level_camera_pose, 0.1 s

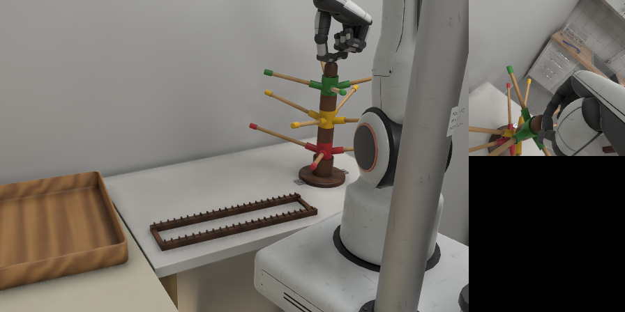R 252 299 1261, 0 100 2, 84 -1 54, 0, tips 25 58 152, 27 73 154, 9 62 98, -14 57 88, -30 56 79. Base. Camera 617, 1 40 92, 100 -2 0
R563575565500600502584499554000t500500500i500500500m500500500r500500500l500500500 B500500500

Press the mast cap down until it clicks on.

R563578566500600500584500554000t503518491i504482491m500500496r500501496l500501497
